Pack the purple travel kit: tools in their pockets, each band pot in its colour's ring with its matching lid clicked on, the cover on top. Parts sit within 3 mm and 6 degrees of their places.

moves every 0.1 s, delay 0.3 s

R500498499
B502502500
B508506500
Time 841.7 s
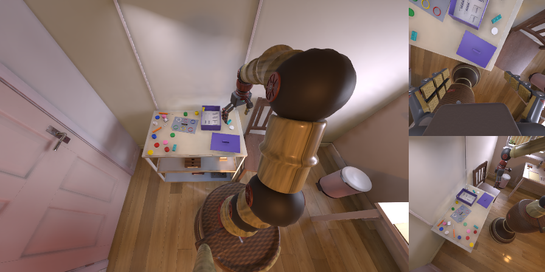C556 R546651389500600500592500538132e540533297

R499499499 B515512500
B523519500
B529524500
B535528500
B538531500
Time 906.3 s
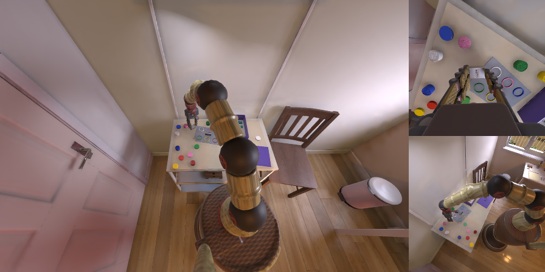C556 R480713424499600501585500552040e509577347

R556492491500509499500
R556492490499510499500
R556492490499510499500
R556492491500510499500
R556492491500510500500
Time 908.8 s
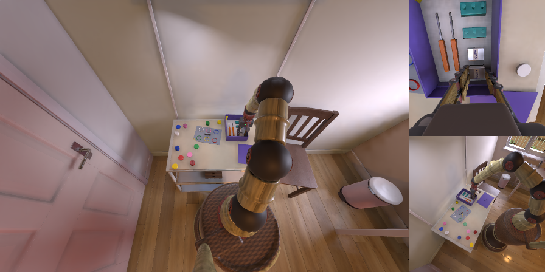C556 R574722409500600500600500496040e558573343

R498498498
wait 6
R500500499499500498500
R500502499498500497500
R500503498498500498500
R499502498
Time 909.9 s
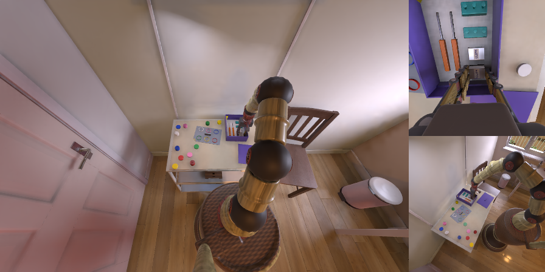C556 R574722409500600500600500496040e558573343

R499500499
R498500500
R498500501
R498500500501500501500
R500500499502500502500
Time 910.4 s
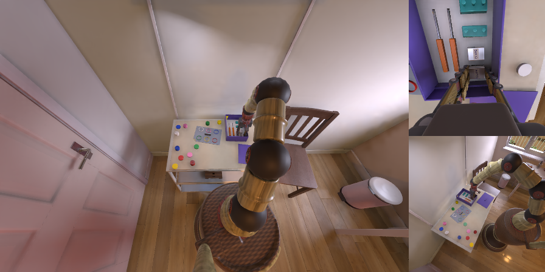C556 R574724409503600498600497496040e557574345

R501500498502500502500
R501500498
R500501498
hold
hold
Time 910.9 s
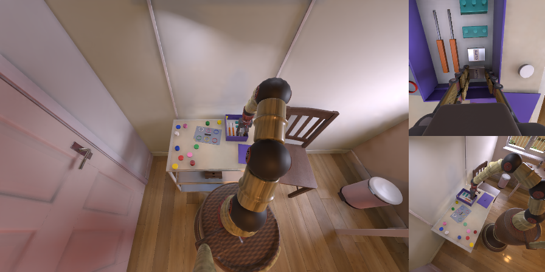C556 R574725409501600500600499496040e558575345

R500499499500500500510
R500499499500500500506
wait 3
R499499498
hold
hold
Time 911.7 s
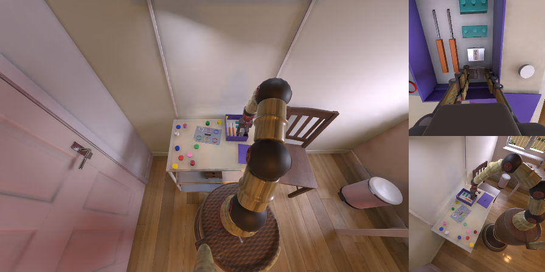C556 R574725409500600500600500496043e558575345

hold
R500498499
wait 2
R499493499
R499486499
R500477499
R499470499500499500500
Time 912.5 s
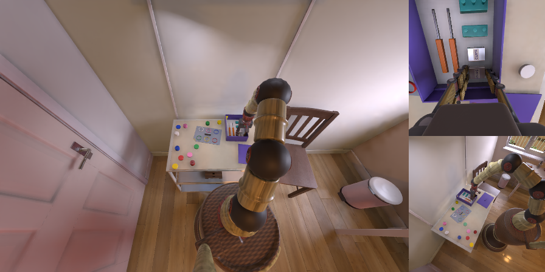C556 R574726409500600500600500496046e558575345

R493463500500494500500
R483461500500488500474
R469470501500481500500
R458482502500475500500
R452494503499472500500
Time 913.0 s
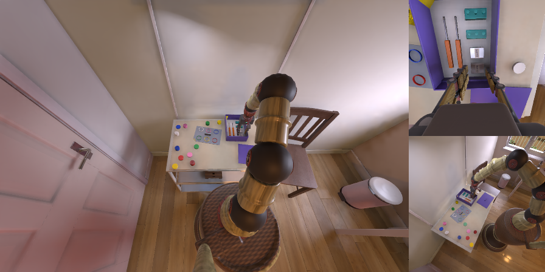C556 R573713409500600501600500499046e556567339

R451500503499471500500
R451503502500471501500
R451503502500472501500
R451503502500472501500
R451503502500472501500
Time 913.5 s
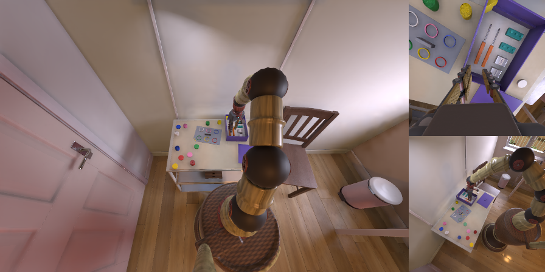C556 R552706411501600500590499543025e545562337

R451504503500472501500
R452505503501472501500
R456507502501474501500
R462510501500477501500
R472514501500482501500
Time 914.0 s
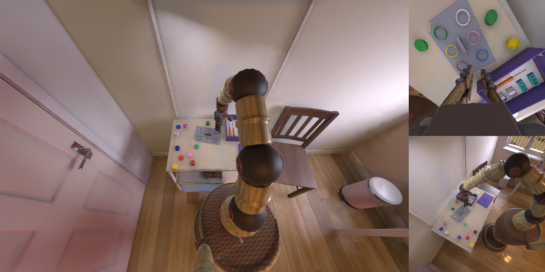C556 R526708413501600500557500582020e532564340

R481517500500487501500
R491515499500493501500
R498511499
R501505500501500500500
R501502499501500500500
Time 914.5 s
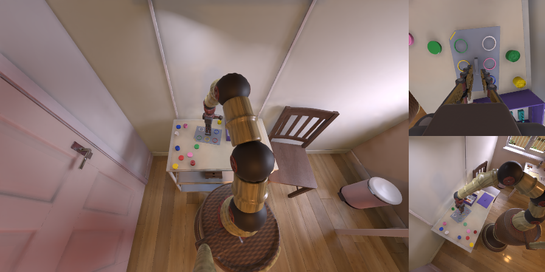C556 R509715414500600500522500598020e523570343

hold
R500499499
hold
hold
hold
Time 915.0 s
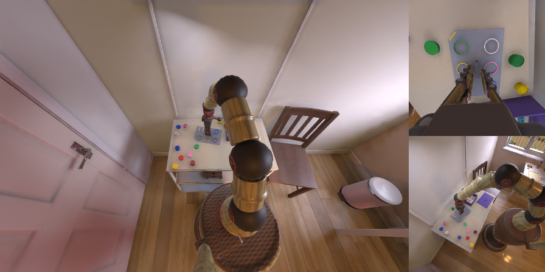C556 R508719414500600500519500598020e522572345

hold
hold
R501499499
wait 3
R501502499
R500507499
R500512499
R500512499500500500480
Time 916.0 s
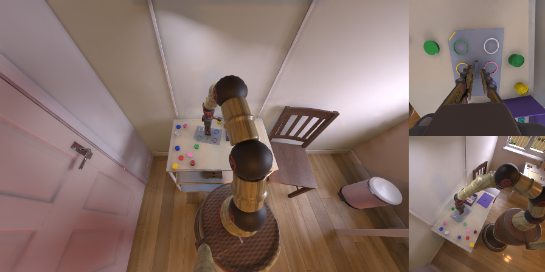C556 R508719414500600500519500598020e522573345

R501509499
R501506499
hold
hold
R500498499
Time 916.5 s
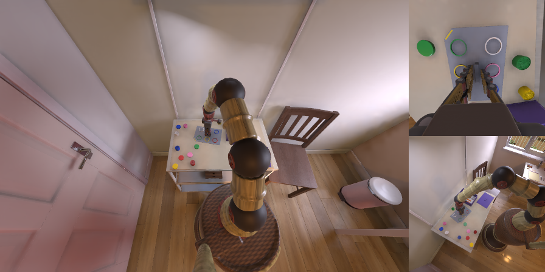C556 R508726414500600500519500598020e522576347

hold
hold
hold
hold
hold
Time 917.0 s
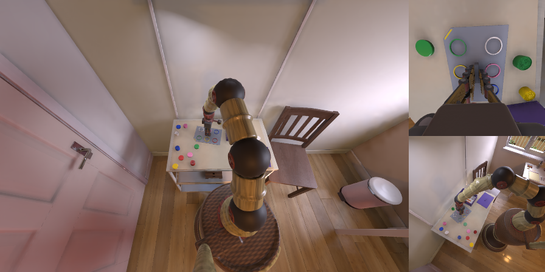C556 R508726414500600500519500598011e522577347

R500495499
R500490499
R500481500
R501473499
R501463499
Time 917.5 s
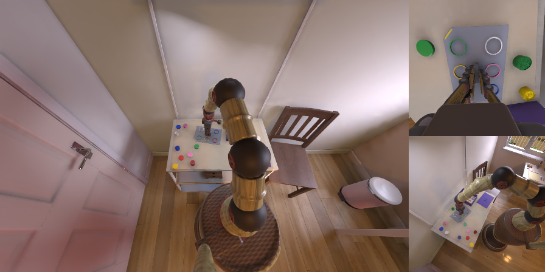C556 R508725414500600500519500598010e522577347

R502458500500501500500
R509463502500508500500
R519474502499515500500
R525485503499518500500
R527490505500518500500
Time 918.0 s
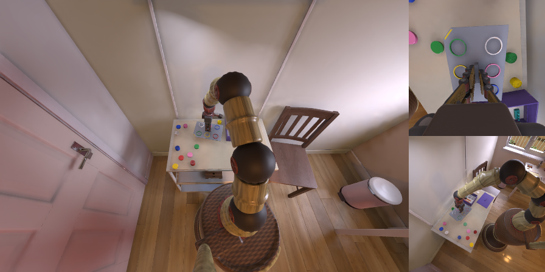C556 R509709414500600501521499598010e523567341

R527494504500518500500
R527496504500518500500
R528497504500518499500
R527497505500518499500
R527497505500518500500
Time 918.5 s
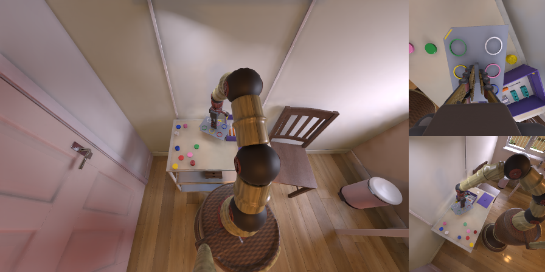C556 R521703416499600500552500586010e530563339

R527497505501519500500
R527497505501519499500
R527497505500518499500
R526497505500518500500
R526498505500518500500
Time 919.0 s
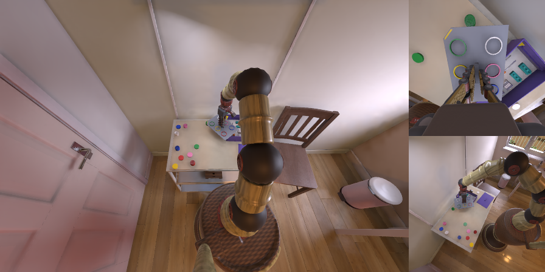C556 R536703420499600500578500563010e537564340

R526497505500518499500
R526496506500518499500
R527497506500518500500
R526498506500518500500
R524498506501517499500
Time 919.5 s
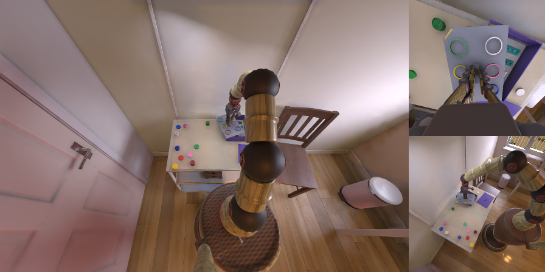C556 R550702423500600500594500534010e544566342

R521500505501515499500
R517502503500512500500
R513504503500509500500
R507506501501506499500
R502507500
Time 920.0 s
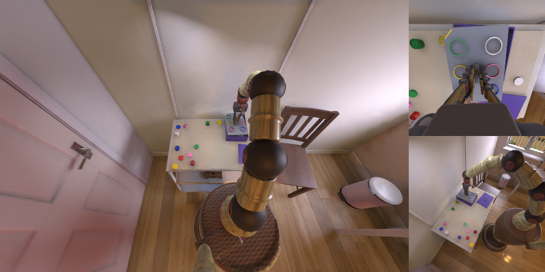C556 R563703427500600500600500503010e550568344

R499504499
R499501499500500500500
Re502503508
hold
R500498498
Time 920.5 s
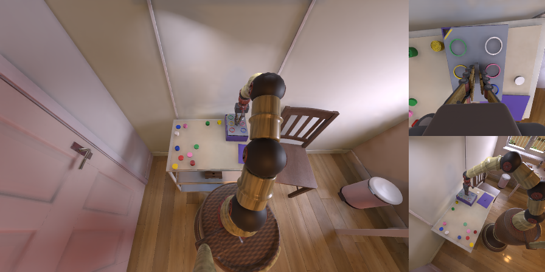C556 R566706427500600500600500496010e552571346

hold
hold
hold
R499498499
hold
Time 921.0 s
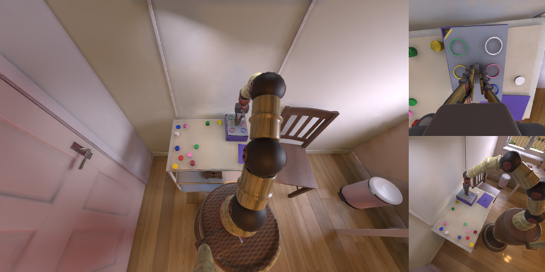C556 R566707427500600500600500496010e552571347

hold
hold
R499498498
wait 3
R499500498499500501500
R499503498
R499504498
R499502498
R500499499
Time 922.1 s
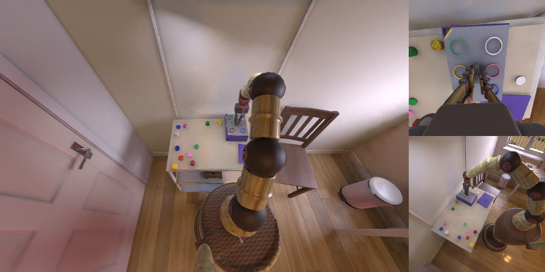C556 R566707427499600499600501496010e552571347

hold
R501498500
R501499500501500500500
R500500500
R499500498
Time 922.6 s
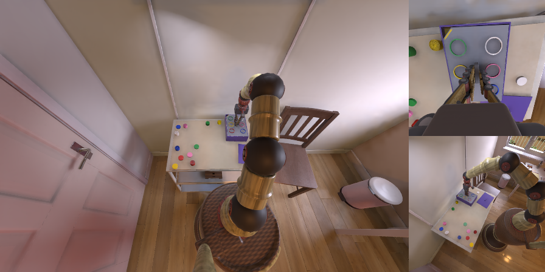C556 R566709427499600499600501496010e553573348

R499500498501500499500
R499500498
hold
hold
R499498499
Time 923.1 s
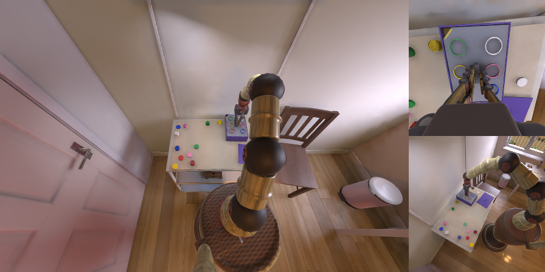C556 R566710427500600500600500496010e552573348

hold
R499499498
R499501499
R499505499
R499509499
R500512498
R500511499
R500508499
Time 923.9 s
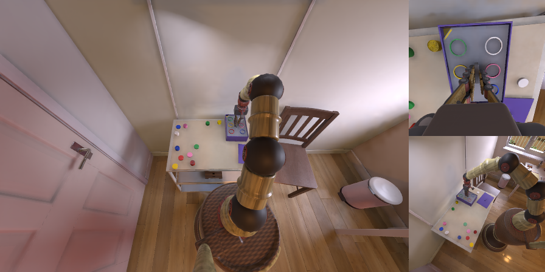C556 R565711427500600500600500496010e552574348

R499504499
R499501498500500500500
hold
R500499499
hold
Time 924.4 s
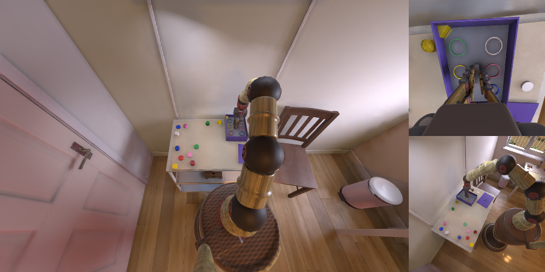C556 R565717427500600500600500496010e553577350

hold
R499499499500500500510
R499499499500500500509
hold
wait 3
R500497498
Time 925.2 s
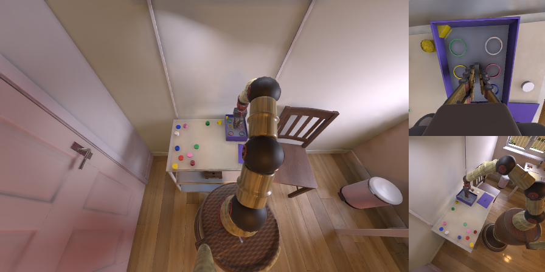C556 R565718428500600500600500496011e553578351

hold
hold
hold
R500494499
R500488499
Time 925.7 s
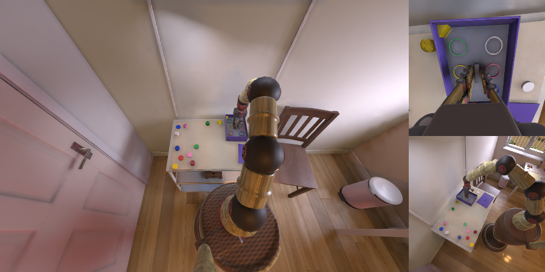C556 R565718427500600500600500496019e553578351

R504481497
R509477494500500500530
R519477490
R528481485
R537487481
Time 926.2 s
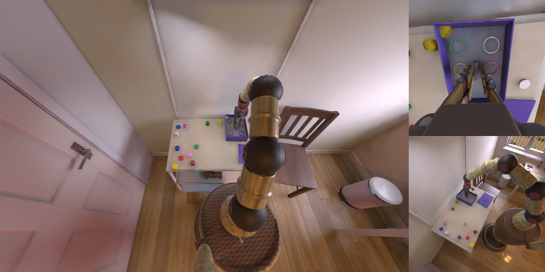C556 R567713426500600500600500496019e553575349

R541492478
R543497477
R543499478
R542503478
R541507478
